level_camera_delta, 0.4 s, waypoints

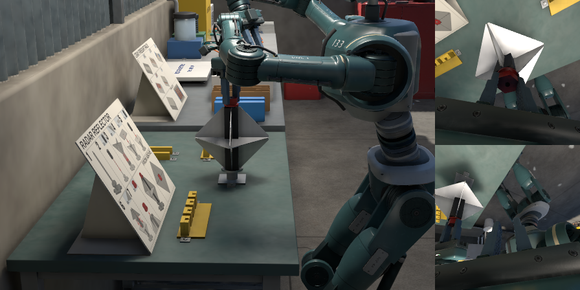R 115 311 2046, 35 83 -42, 76 1 65, 22. L 30 420 1828, 0 100 0, 69 0 72, 30. Base. Camera 664, -1 29 96, 100 2 0

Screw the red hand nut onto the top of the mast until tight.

R500500500 L500500500500527500470 B500500500
